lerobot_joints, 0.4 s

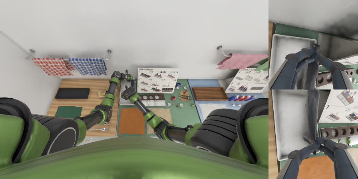R joints -40 2 96 8 -71 121, 455 39 126, 32 -28 -90, -1 -95 30, 0, tips 0 8 139, 12 16 145, -12 17 145. L joints -7 17 70 59 -68 78, 636 31 129, 33 -28 -90, 0 -95 30, 0, tips 0 6 141, 12 -3 144, -12 -2 144. Torso joints 773. Base. Head 0 63. Camera 97 1 959, 46 0 -89, 0 -100 0
{"right_j1.pos": -40.4, "right_j2.pos": 2.0, "right_j3.pos": 95.5, "right_j4.pos": 8.5, "right_j5.pos": -70.9, "right_j6.pos": 120.6, "right_grip.pos": 0, "right_thumb_x.pos": 0.0, "right_thumb_y.pos": 8.0, "right_thumb_z.pos": 139.4, "right_index_x.pos": 11.5, "right_index_y.pos": 15.5, "right_index_z.pos": 145.1, "right_middle_x.pos": -11.5, "right_middle_y.pos": 16.8, "right_middle_z.pos": 145.5, "left_j1.pos": -7.1, "left_j2.pos": 16.9, "left_j3.pos": 69.8, "left_j4.pos": 58.9, "left_j5.pos": -67.9, "left_j6.pos": 78.1, "left_grip.pos": 0, "left_thumb_x.pos": 0.0, "left_thumb_y.pos": 6.5, "left_thumb_z.pos": 140.8, "left_index_x.pos": 11.5, "left_index_y.pos": -2.7, "left_index_z.pos": 144.1, "left_middle_x.pos": -11.5, "left_middle_y.pos": -1.6, "left_middle_z.pos": 143.8, "t1.pos": 773.4, "forward.pos": 0.0, "left.pos": 0.0, "turn_left.pos": 0.0, "pan.pos": 0.1, "tilt.pos": 62.7}

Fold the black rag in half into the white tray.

{"right_j1.pos": -42.8, "right_j2.pos": 4.3, "right_j3.pos": 91.4, "right_j4.pos": 7.3, "right_j5.pos": -68.9, "right_j6.pos": 122.9, "right_grip.pos": 0, "right_thumb_x.pos": 0.0, "right_thumb_y.pos": 23.9, "right_thumb_z.pos": 128.3, "right_index_x.pos": 11.5, "right_index_y.pos": -1.5, "right_index_z.pos": 138.0, "right_middle_x.pos": -11.5, "right_middle_y.pos": -1.3, "right_middle_z.pos": 138.0, "left_j1.pos": -4.5, "left_j2.pos": 17.0, "left_j3.pos": 68.0, "left_j4.pos": 60.1, "left_j5.pos": -69.2, "left_j6.pos": 74.9, "left_grip.pos": 0, "left_thumb_x.pos": 0.0, "left_thumb_y.pos": -10.9, "left_thumb_z.pos": 130.9, "left_index_x.pos": 11.5, "left_index_y.pos": 13.5, "left_index_z.pos": 135.2, "left_middle_x.pos": -11.5, "left_middle_y.pos": 12.4, "left_middle_z.pos": 136.2, "t1.pos": 773.4, "forward.pos": 0.0, "left.pos": -0.1, "turn_left.pos": 0.0, "pan.pos": 0.1, "tilt.pos": 62.7}
